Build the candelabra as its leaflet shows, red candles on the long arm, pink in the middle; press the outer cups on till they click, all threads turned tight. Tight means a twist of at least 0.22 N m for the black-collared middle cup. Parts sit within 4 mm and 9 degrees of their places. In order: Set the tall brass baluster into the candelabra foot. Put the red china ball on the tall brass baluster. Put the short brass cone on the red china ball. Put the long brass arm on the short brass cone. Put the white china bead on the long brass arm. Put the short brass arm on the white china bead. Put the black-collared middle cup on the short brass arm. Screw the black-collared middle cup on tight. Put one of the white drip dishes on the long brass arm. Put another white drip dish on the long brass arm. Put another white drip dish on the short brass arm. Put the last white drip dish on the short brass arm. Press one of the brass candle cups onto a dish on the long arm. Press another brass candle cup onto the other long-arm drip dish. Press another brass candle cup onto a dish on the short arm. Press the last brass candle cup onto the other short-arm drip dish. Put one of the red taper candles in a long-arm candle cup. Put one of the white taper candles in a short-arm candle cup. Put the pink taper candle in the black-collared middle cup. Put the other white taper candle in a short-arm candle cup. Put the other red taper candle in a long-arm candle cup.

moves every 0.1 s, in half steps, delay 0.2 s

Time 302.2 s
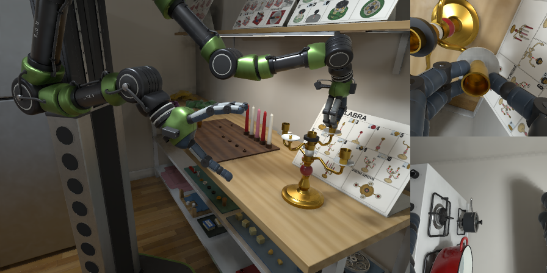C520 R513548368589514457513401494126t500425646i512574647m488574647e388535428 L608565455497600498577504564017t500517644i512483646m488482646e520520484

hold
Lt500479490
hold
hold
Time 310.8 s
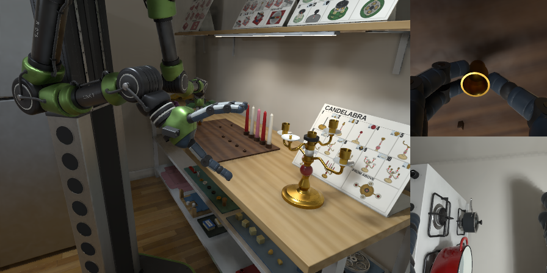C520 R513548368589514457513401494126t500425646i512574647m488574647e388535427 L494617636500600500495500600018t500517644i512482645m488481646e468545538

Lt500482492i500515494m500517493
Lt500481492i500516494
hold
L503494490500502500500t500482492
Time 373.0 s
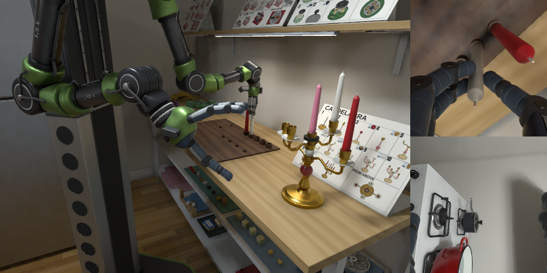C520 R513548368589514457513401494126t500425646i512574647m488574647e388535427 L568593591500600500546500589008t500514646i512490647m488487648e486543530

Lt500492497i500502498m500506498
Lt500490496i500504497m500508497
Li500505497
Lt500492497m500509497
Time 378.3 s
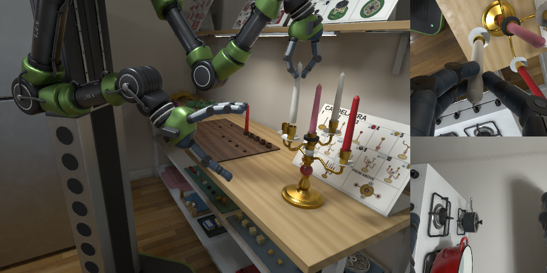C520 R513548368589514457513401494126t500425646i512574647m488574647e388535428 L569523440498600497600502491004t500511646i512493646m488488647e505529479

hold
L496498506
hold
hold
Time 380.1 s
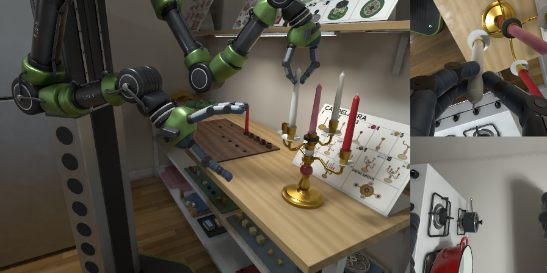C520 R513548368589514457513401494126t500425646i512574647m488574647e388535428 L569528441498600497600501491004t500511646i512492646m488488647e502532482

L498512502
L498514502
L498514502
L496512502
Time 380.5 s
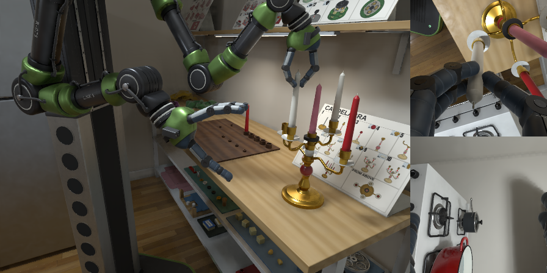C520 R513548368589514457513401494126t500425646i512574647m488574647e388535428 L569530441498600497600501491004t500511646i512492646m488488647e501533482

L496508500
hold
hold
L498502502
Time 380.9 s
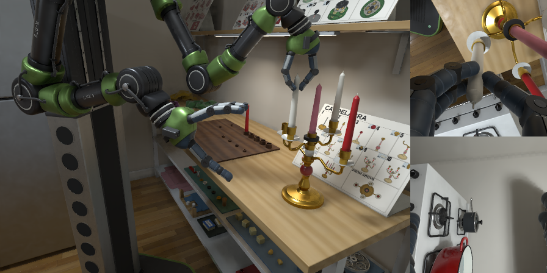C520 R513548368589514457513401494126t500425646i512574647m488574647e388535428 L568532441499600497600501491004t500511646i512492646m488488647e500534483

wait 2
Lt500495498i500502499m500507498
Lt500499500i500501500m500501500
Lt500501500i500499500m500499500
Lt500503500i500497500m500497500
Lt500504500i500496500m500496500
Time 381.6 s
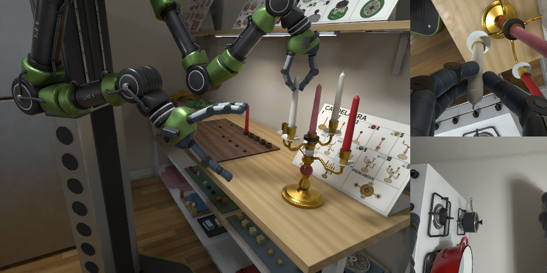C520 R513548368589514457513401494126t500425646i512574647m488574647e388535428 L568532441499600497600501491006t500512646i512492646m488487647e500534483

Lt500506499i500492500m500494499
Li500492500
L498498502t500503500i500494501m500499500
hold
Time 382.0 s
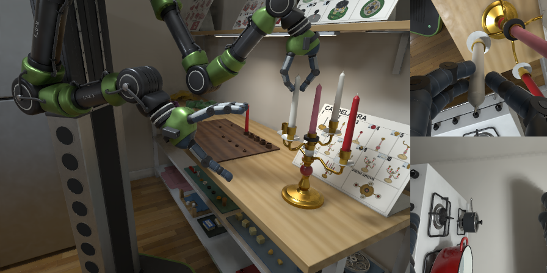C520 R513548368589514457513401494126t500425646i512574647m488574647e388535428 L569533441498600497600501491017t500518645i512486646m488482646e500534483

Lm500501500
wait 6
L498488502
L498468502
L498442502
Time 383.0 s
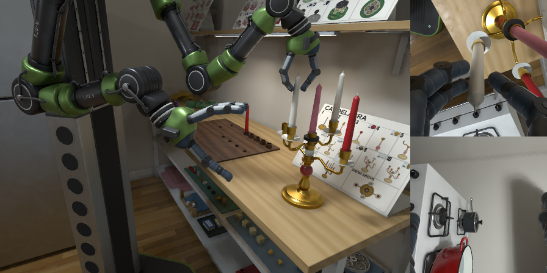C520 R513548368589514457513401494126t500425646i512574647m488574647e388535428 L569532441498600497600501491020t500519646i512482647m488482646e500534483

L498422504
L497430524500496500500t500506500i500494500m500494500
L495468564500486500500
L493508602500478500500
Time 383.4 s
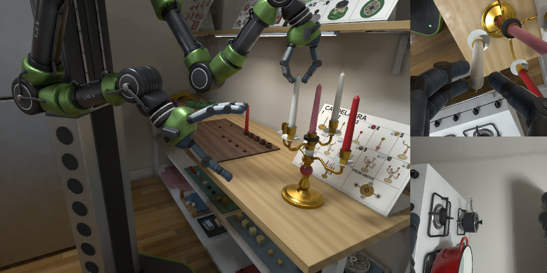C520 R513548368589514457513401494126t500425646i512574647m488574647e388535428 L569523441499600497600501491020t500519646i512482647m488482646e505529480

L491536627500474500500
L491544635500474500500
L491548635502474500500
L493548633502472500500
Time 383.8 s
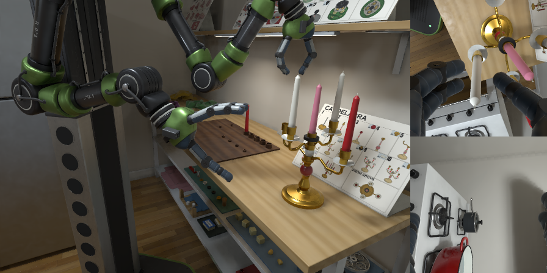C520 R513548368589514457513401494126t500425646i512574647m488574647e388535428 L568524458499600497600501503031t500525646i512477647m488476647e502535489

L493550631502472500500
L493550631502472500500
L491550631502472500500
L491550631502472500500
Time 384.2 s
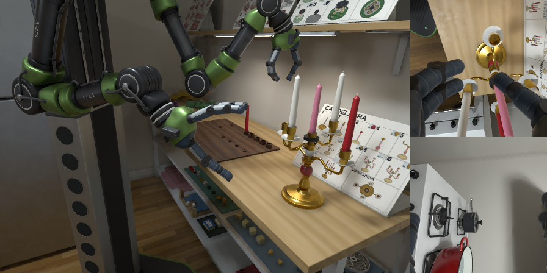C520 R513548368589514457513401494126t500425646i512574647m488574647e388535428 L567532480500600497598501520031t500525646i512476647m488476647e495541501

L491550633502472500500
L491548633502474500500
L491548631502474500500
L493548629502472500500
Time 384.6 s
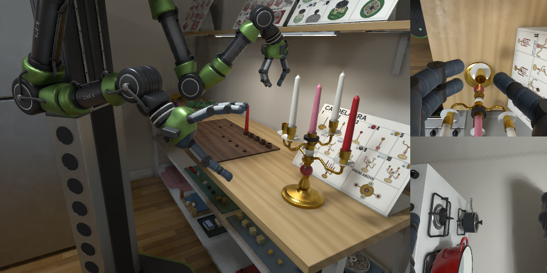C520 R513548368589514457513401494126t500425646i512574647m488574647e388535428 L566541503500600497594501535031t500525646i512476647m488476647e487544510

L493550631502472500500
L491550631502472500500
L491550631502472500500
L491548631502472500500
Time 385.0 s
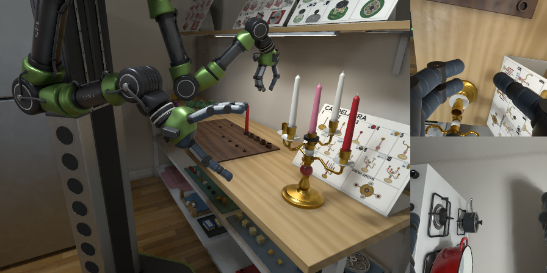C520 R513548368589514457513401494126t500425646i512574647m488574647e388535427 L565550525500600497587501550031t500525646i512476647m488476647e481546515

L491548631504474500500
L491548631504474500500
L493548631502474500500
L493548631502472500500
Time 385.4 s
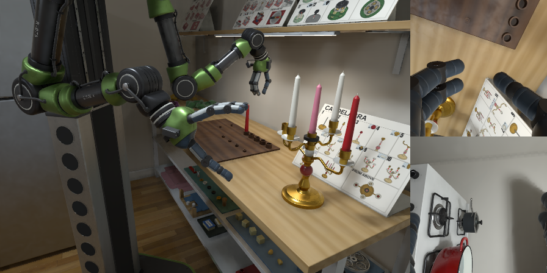C520 R513548368589514457513401494126t500425646i512574647m488574647e388535427 L564558548500600498577501563031t500525646i512476647m488476647e479546519

L493548631502472500500
L493548631504472500500
L493548631504472500500
L495548628504472500500
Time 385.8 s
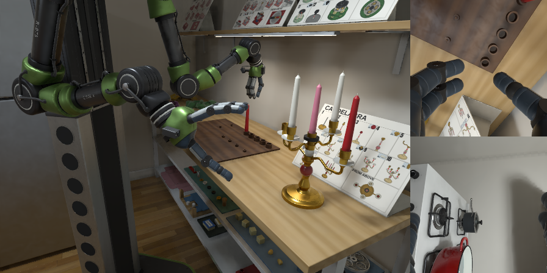C520 R513548368589514457513401494126t500425646i512574647m488574647e388535427 L563567570500600498566502575031t500525646i512476647m488476647e481545524

L493546627502474500500
L494542614502476500500
L495534596502480500500
L497524566502486500500
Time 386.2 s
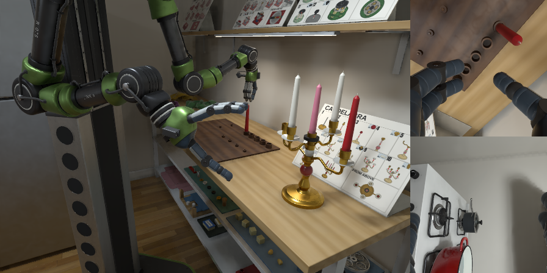C520 R513548368589514457513401494126t500425646i512574647m488574647e388535427 L562576592500600499553501585031t500525646i512476647m488476647e485543532

L498510536
hold
hold
hold
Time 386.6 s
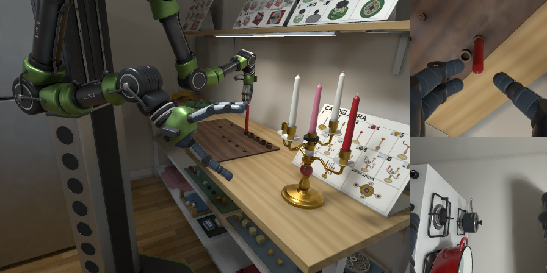C520 R513548368589514457513401494126t500425646i512574647m488574647e388535427 L562580603500600499546501589031t500525646i512476647m488476647e488541536

L498498498
hold
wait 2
L498498496
hold
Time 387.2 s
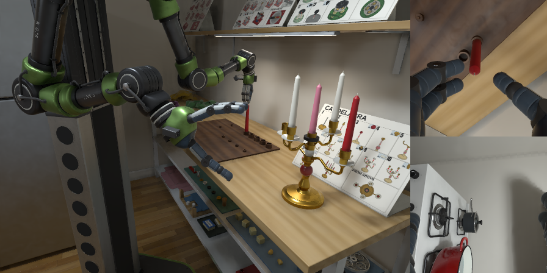C520 R513548368589514457513401494126t500425646i512574647m488574647e388535427 L562580604500600499546501589031t500525646i512476647m488476647e488541536

hold
hold
L500514494502500500500
L500530492
L500546492
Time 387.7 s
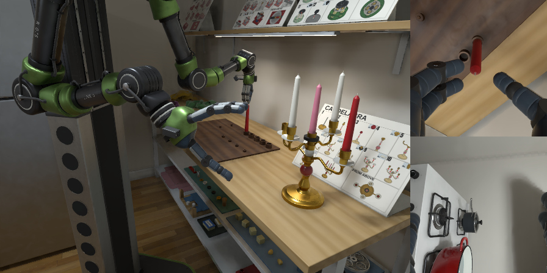C520 R513548368589514457513401494126t500425646i512574647m488574647e388535427 L562580603500600500546501589031t500525646i512476647m488476647e488541535

L498550496t500495500i500505500m500504500
L498552498t500494500i500506500m500505500
L498548498t500494500
L498532498t500494500i500506500m500505500
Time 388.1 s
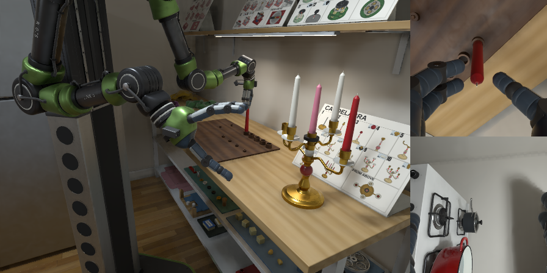C520 R513548368589514457513401494126t500425646i512574647m488574647e388535427 L562589602499600500546500589025t500522646i512479647m488479647e486542534

L498516498t500494500i500506500m500505500
Lt500494500i500506500m500505500
Lt500494500i500506500m500505500
Lt500494500i500506500m500505500
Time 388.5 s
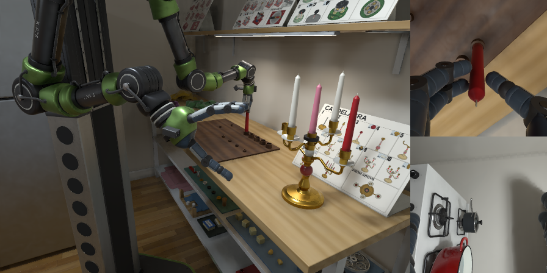C520 R513548368589514457513401494126t500425646i512574647m488574647e388535427 L562593602499600500546500589012t500515646i512486647m488484647e486542534

Lt500496500i500506500m500505500
Lt500497499i500502499m500502499
Lt500494497i500504498m500504498
Lt500490495i500506497m500507497
Lt500489495i500508497m500508497
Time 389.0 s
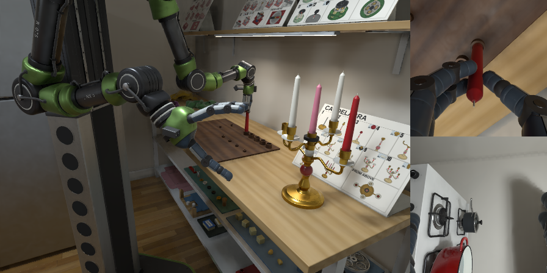C520 R513548368589514457513401494126t500425646i512574647m488574647e388535427 L562593602500600500546500589007t500512647i512489648m488486647e486542534

Li500508497m500509497
L498494498
L498486498
L498476498
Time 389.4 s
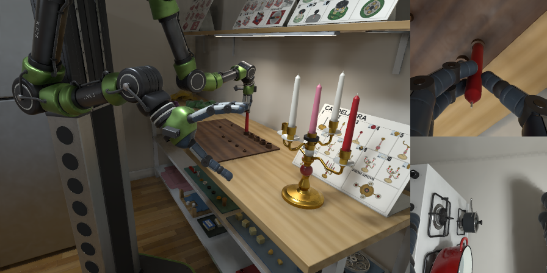C520 R513548368589514457513401494126t500425646i512574647m488574647e388535427 L562593602500600500546500589005t500510645i512490647m488487647e486542534

L498470498
L498468498
L498466498
L496468498
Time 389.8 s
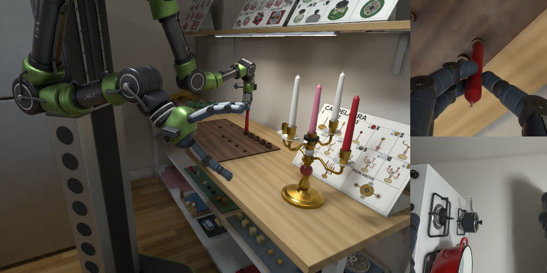C520 R513548368589514457513401494126t500425646i512574647m488574647e388535427 L562589602500600500546500589005t500510645i512491647m488487647e486542534

L498476500
hold
hold
hold
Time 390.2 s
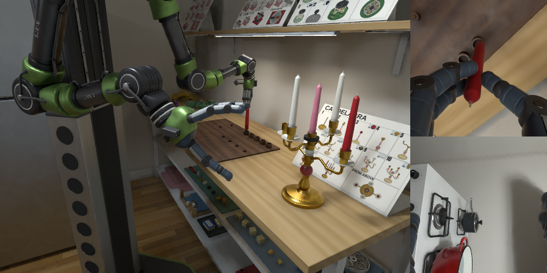C520 R513548368589514457513401494126t500425646i512574647m488574647e388535427 L562585602500600500546500589005t500510645i512491647m488487647e487542534

hold
L499488478500504498500
L502476454500508498500
L506462422500516500500
L509452399500520500500
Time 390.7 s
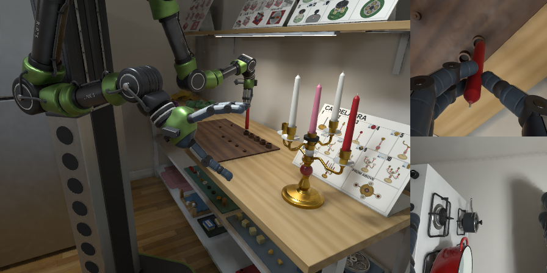C520 R513548368589514457513401494126t500425646i512574647m488574647e388535427 L563584600500600500548500588005t500510645i512491647m488487647e486543533

L512444383498524500500
L511440375498526500500
L511440373498528500500t500491496m500510496
L511440373498528502500
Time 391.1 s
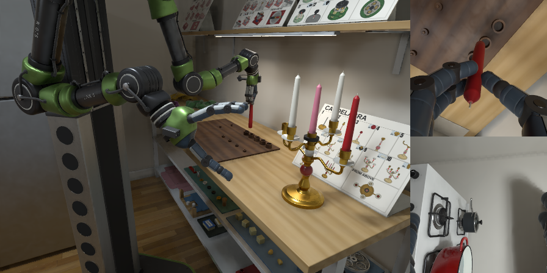C520 R513548368589514457513401494126t500425646i512574647m488574647e388535427 L565575582500600500559500581004t500510645i512491647m488487647e482545526

L511440373498526502500
L511438373496526502500
L513438373496526500500
L513440373496528500500
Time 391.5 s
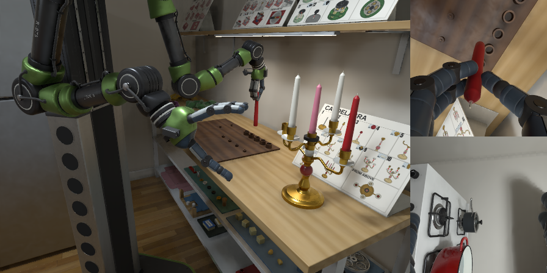C520 R513548368589514457513401494126t500425646i512574647m488574647e388535427 L567565560499600500571500570004t500510645i512491647m488487647e481546521

L513440371498528500500
L513440371498526502500
L513438373498526502500
L513438373496526502500
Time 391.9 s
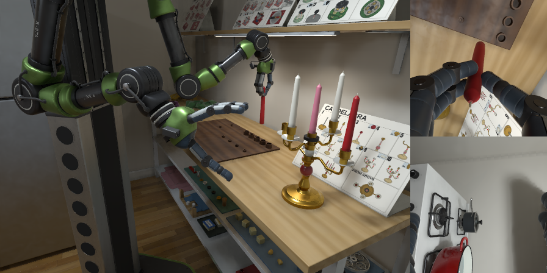C520 R513548368589514457513401494126t500425646i512574647m488574647e388535427 L570555538499600499581501558004t500510645i512491647m488487647e483545517

L511440373496528502500
L511440373496528502500
L511440373498526502500
L513438373498526500500
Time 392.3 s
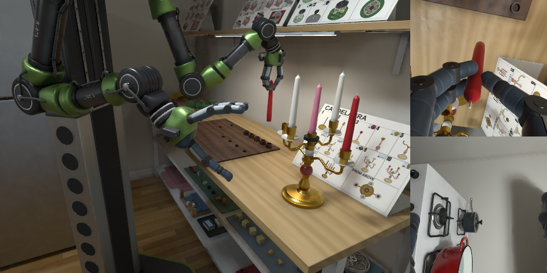C520 R513548368589514457513401494126t500425646i512574647m488574647e388535427 L572545517498600499590503544004t500510645i512491647m488487647e490543512

L513438373498526500500
L511440375498526502500
L512444377498526502500
L510454385498526502500
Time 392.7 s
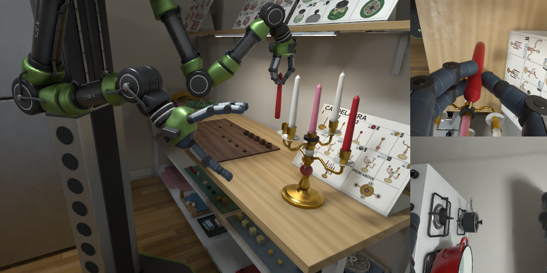C520 R513548368589514457513401494126t500425646i512574647m488574647e388535427 L575535495497600499595503530004t500510645i512491647m488487647e500539504

L507484413498520500500
L503514448
L501524478498504500500
hold
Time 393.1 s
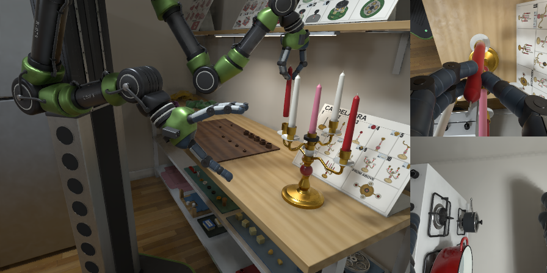C520 R513548368589514457513401494126t500425646i512574647m488574647e388535428 L577531479496600499598504518004t500510645i512491647m488487647e504536497

L498504500
hold
hold
hold
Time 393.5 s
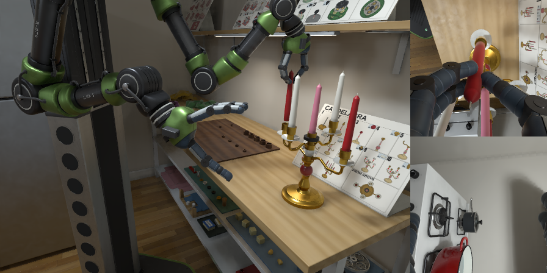C520 R513548368589514457513401494126t500425646i512574647m488574647e388535428 L577533478496600498598505518004t500510645i512491647m488487647e503536497

L498502502
L498508504
L498512506500502500500
L498512506
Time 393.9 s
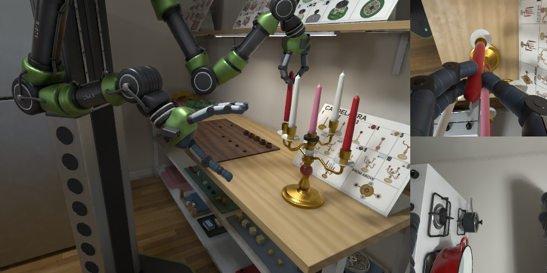C520 R513548368589514457513401494126t500425646i512574647m488574647e388535428 L577534478496600498598505518004t500510645i512491647m488487647e503536498

L498512504
L498512502
L498514500
L498514500
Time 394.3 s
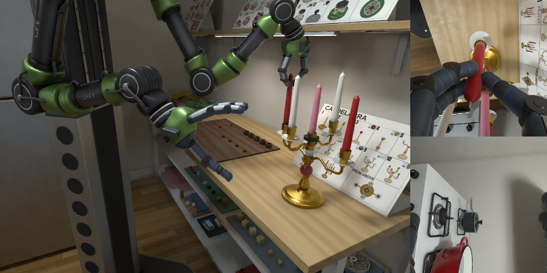C520 R513548368589514457513401494126t500425646i512574647m488574647e388535428 L577536479495600498598505517004t500510645i512491647m488487647e501537499

L498514500
L496512500
L498512500
L498512500
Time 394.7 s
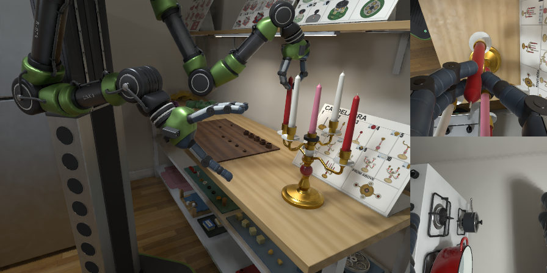C520 R513548368589514457513401494126t500425646i512574647m488574647e388535428 L577539478495600498598505517004t500510645i512491647m488487647e500538499

L498514500
L498514500
L496512502
L498508502t500492497i500507497m500511496
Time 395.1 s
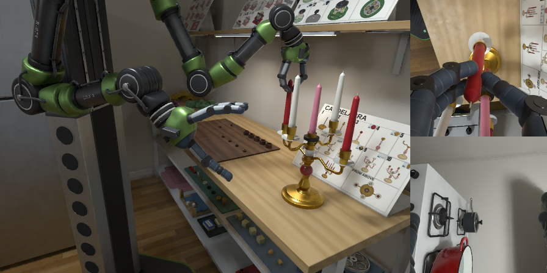C520 R513548368589514457513401494126t500425646i512574647m488574647e388535428 L577541478495600498598505517004t500510645i512491647m488487647e499539500

hold
L498502500
hold
hold
Lt500495499i500504499m500506498
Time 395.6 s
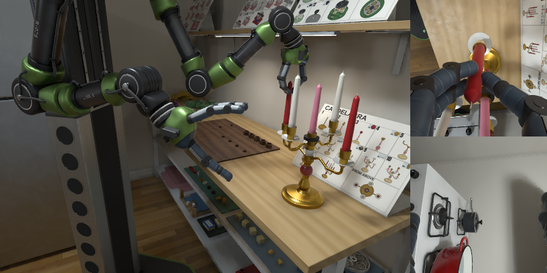C520 R513548368589514457513401494126t500425646i512574647m488574647e388535428 L577542478496600498598505517004t500510645i512491647m488487647e498539500

Lt500499500i500501500m500501500
Lt500501500i500499500m500499500
Lt500502500i500497500m500497500
Lt500504500i500496500m500496500
Lt500507500i500492500m500493500
Li500492500
Li500495500m500498500
